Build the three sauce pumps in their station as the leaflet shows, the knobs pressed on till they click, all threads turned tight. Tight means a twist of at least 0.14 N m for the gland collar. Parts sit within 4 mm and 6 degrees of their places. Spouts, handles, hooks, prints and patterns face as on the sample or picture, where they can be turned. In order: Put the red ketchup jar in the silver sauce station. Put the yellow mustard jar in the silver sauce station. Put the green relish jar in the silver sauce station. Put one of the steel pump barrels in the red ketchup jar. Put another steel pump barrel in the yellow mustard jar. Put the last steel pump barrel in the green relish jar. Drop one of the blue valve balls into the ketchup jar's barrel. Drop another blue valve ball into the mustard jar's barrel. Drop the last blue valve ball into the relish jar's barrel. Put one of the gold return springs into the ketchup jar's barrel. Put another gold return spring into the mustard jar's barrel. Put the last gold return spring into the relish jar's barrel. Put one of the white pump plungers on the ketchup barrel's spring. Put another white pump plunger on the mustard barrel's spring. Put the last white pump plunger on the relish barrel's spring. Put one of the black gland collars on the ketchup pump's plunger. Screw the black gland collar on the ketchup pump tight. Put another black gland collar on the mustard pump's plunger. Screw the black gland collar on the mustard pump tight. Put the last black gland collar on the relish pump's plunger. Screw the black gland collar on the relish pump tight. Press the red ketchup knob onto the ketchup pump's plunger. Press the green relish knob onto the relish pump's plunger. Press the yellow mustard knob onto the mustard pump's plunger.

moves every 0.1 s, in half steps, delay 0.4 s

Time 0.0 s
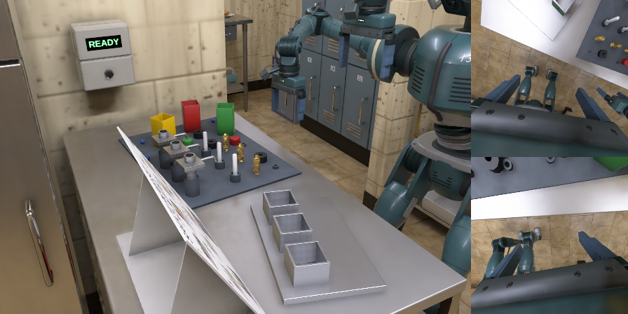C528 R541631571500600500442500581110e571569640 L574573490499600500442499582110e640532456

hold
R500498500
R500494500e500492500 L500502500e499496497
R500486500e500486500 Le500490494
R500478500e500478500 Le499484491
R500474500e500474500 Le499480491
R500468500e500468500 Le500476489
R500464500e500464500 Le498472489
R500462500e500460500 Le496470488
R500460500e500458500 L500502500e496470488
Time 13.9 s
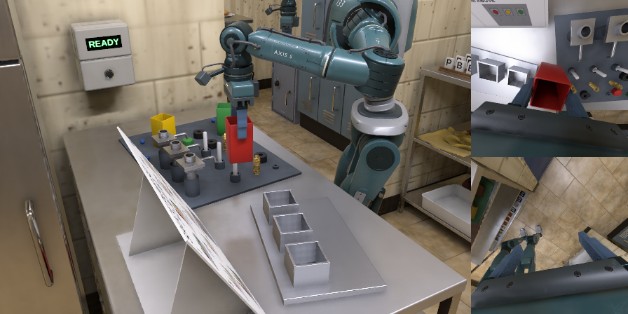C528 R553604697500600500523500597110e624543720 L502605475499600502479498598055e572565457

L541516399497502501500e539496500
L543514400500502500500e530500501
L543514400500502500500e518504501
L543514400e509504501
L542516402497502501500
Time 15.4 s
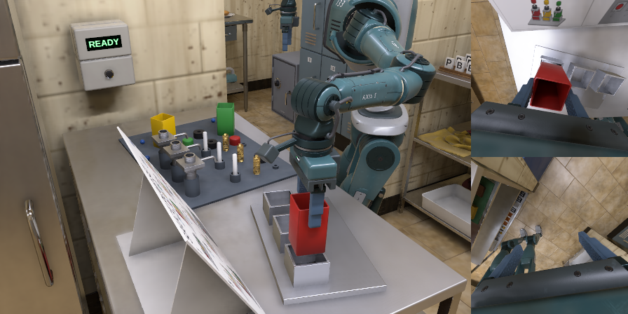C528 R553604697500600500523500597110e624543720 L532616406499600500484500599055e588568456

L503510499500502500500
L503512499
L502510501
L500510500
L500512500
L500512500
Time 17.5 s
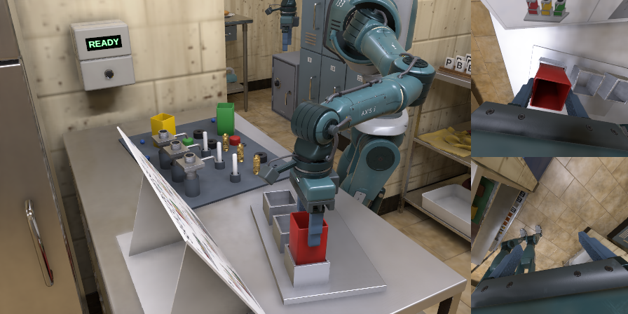C528 R553604697500600500523500597110e624543720 L532626406499600500484500599055e588570456

L500510500
L499510502
L500510500
L500512500
L500512500
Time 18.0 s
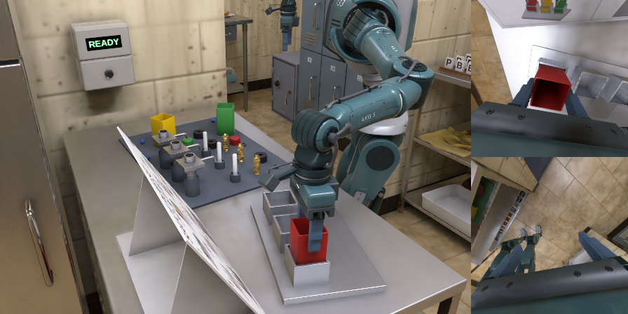C528 R553604697500600500523500597110e624542720 L532629406499600500484500599055e588572457

L500510500
L500510500
L500500500
hold
hold
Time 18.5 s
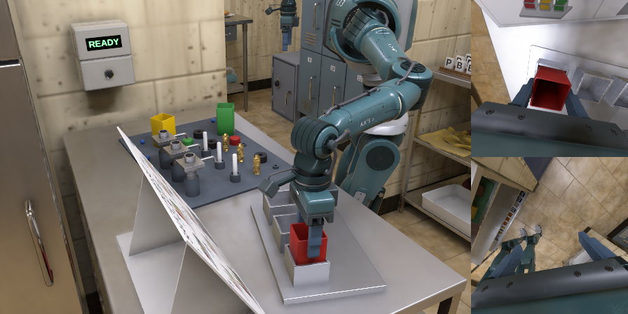C528 R553604697500600500523500597110e624542720 L532632406499600500484500599055e588572457

L500500500
hold
hold
L500500500500500500514
hold
hold
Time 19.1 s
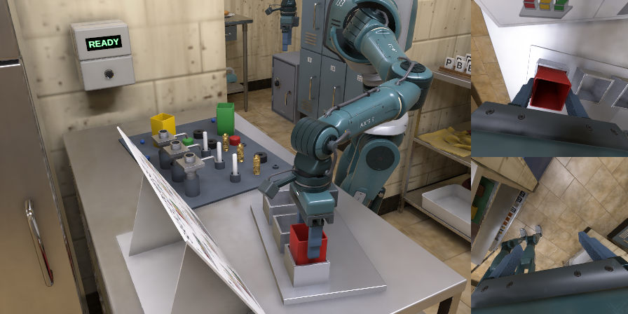C528 R553604697500600500523500597110e624543720 L532632406499600500484500599055e588572457

hold
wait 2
L500478500
L499454502
L495438509
L488438521500498500508
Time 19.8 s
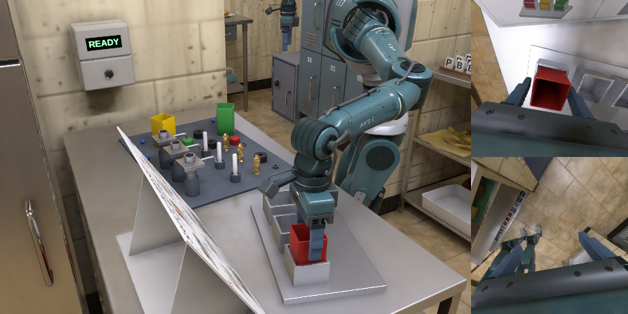C528 R553604697500600500523500597110e624542720 L532632406499600500484500599069e588572457

L473456547500494500500
L458476571500492500500
L449490586500490500500
L448498592501490498500e495506501
L447502594503488499500e486506501
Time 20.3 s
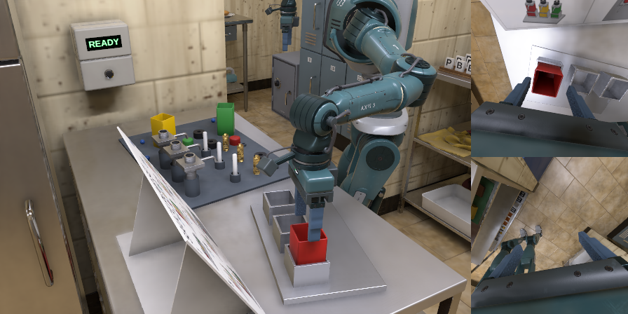C528 R553604697500600500523500597110e624542720 L531621408499600500484500599076e589570457

L444500595502488501500e479500499
L446500596502488501500e473494498
L446500596502486501500
L446502596502486501500
L447502594502486501500
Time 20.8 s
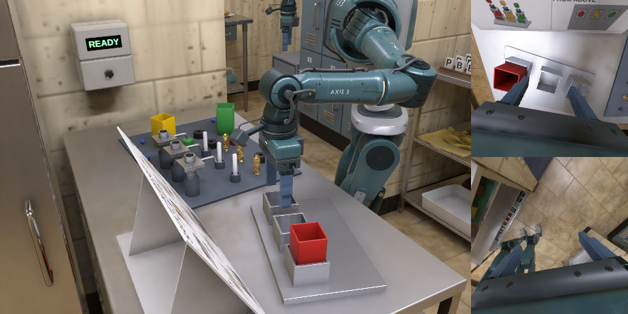C528 R553604697500600500523500597110e624542720 L518618430499600500475500597077e589571457

L449502595502486501500
L448500597502484501500
L447500594500484500500
L447500594501484498500
L447500594503484499500
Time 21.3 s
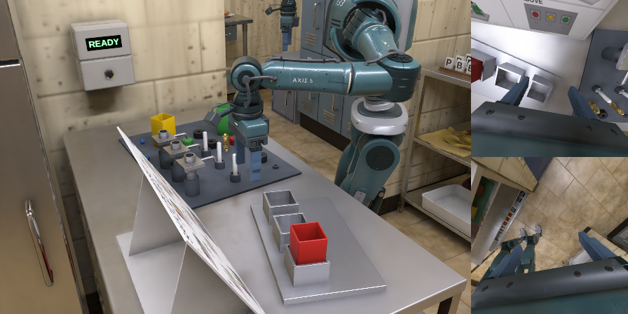C528 R553604697500600500523500597110e624542720 L504618456499600500463499593077e579567456

L447500594502484501500
L447502594500484500500
L445502593500484500500e417462542
L444500595502486501500e422462547
L444498592501486503500
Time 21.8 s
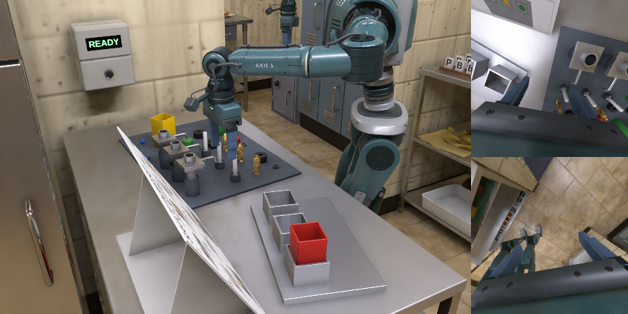C528 R553604697500600500523500597110e624542720 L490618481500600501450499587077e562558459

L445500593500484500500
L444500595500484500500
L443500594502486501500
L443500594502488501500
L444502592500488500500e439494585
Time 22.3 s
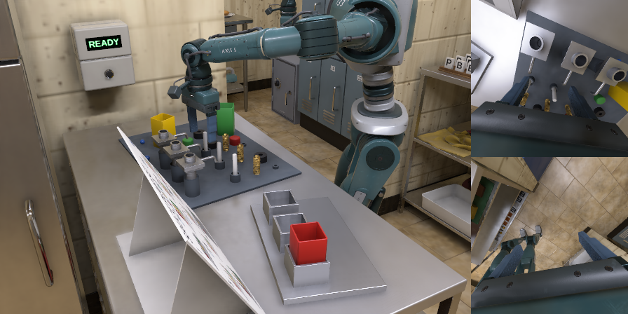C528 R553604697500600500523500597110e624542720 L475618506500600501438499579077e540549471

L442502591499488502500e446496589
L440500590501488503500e450502593
L440500590502488501500
L440500590500490500500
L441504584499490502500
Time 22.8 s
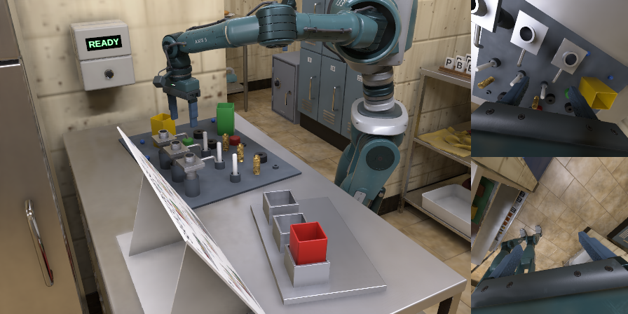C528 R553604697500600500523500597110e624542720 L460618532500600501429499570077e521546491

L454508566
L467512544501496503500
L483508520
L494504506500498500500
hold
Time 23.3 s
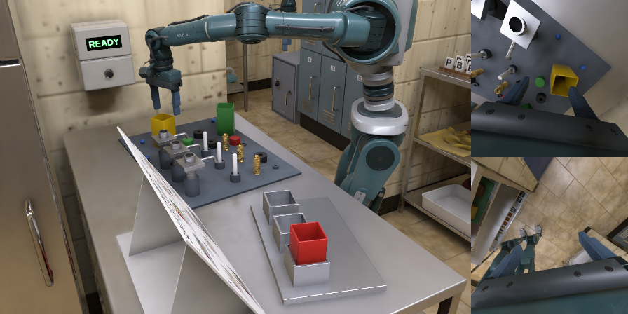C528 R553604697500600500523500597110e624542720 L444618555500600501422499562077e509551520

hold
L501518498
L500536496500498500500
L500550496
L500552500
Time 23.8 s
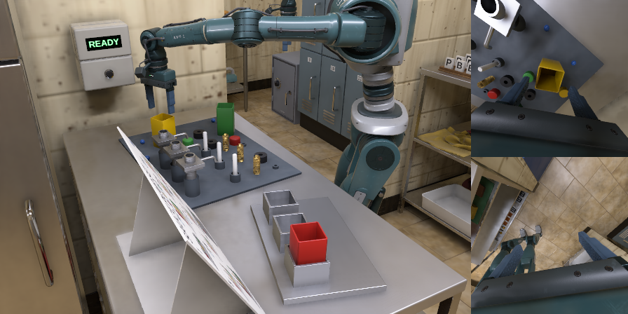C528 R553604697500600500523500597110e624542720 L440620562500600501420499560077e508555530

L502544501
L500530500
L500514500
hold
hold
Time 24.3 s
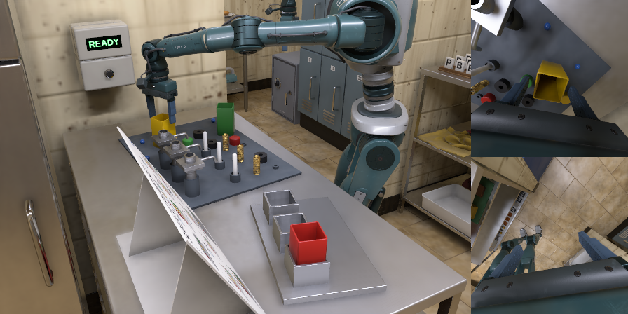C528 R553604697500600500523500597110e624542720 L440629561500600501420499559077e508560531

L498498499500500500474
hold
hold
hold
hold
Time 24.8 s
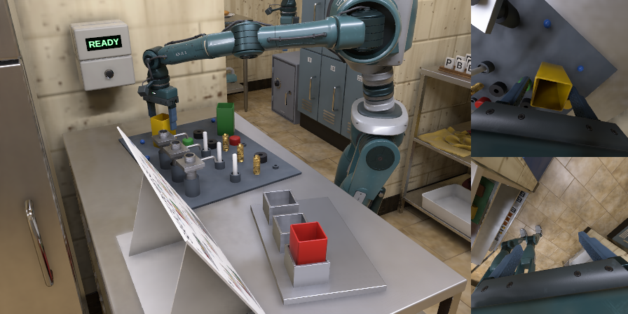C528 R553604697500600500523500597110e624542720 L440634561500600501420499559077e508563532

hold
L500500500500500500495
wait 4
L501476498
L506450494500502500500e499458474
L512420484500506500500e506436455
L523408472500510500500
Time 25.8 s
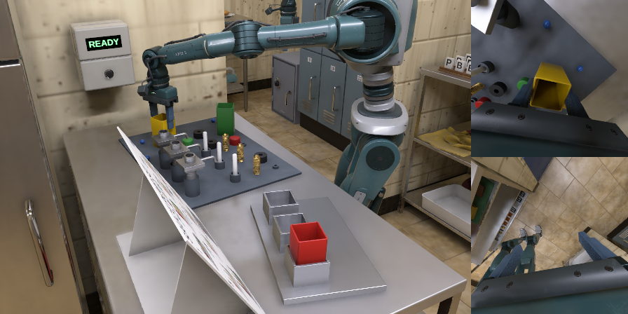C528 R553604697500600500523500597110e624542720 L440633561500600501420499559055e508563532

L534408458500512500500
L543416446500512500500
L551434433501512498500
L559450423499512497500e542464404
L563470416498514499500e551474402
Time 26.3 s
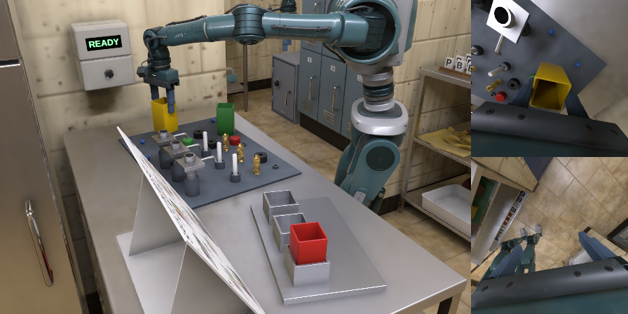C528 R553604697500600500523500597110e624543720 L444616557499600501423499564055e509551523

L567482414500514500500e558486402
L566492411501516498500
L565496409499516497500
L565498409498516499500
L564498410500516500500
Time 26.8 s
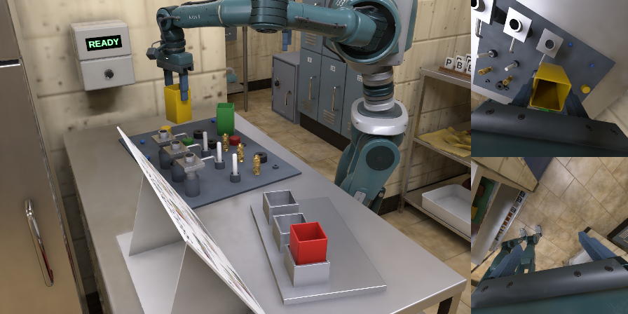C528 R553604697500600500523500597110e624542720 L459602538499600501431499573055e519540497

L564498410500516500500
L564498407498516499500
L561498408498516499500
L561500408499518497500
L561502408499518497500
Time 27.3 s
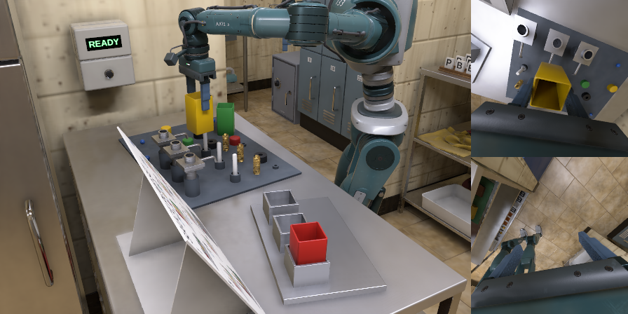C528 R553604697500600500523500597110e624542720 L476601514499600501443498582055e538543474

L559506407500516500500
L559510407500516500500
L559514407498516499500e575558486
L556518408498514499500e569560494
L554524409500514500500e564546498
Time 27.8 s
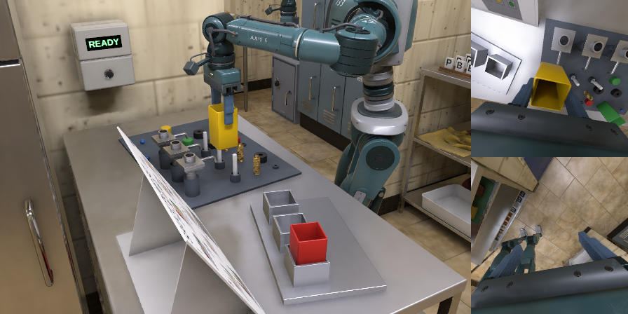C528 R553604697500600500523500597110e624542720 L493602489499600501457499590055e559555460

L554526409500514500500e566526499
L555526407498514499500e563510500
L555526407498514499500e559506502
L553526406498514499500e551508504
L552526408499512502500e541512505
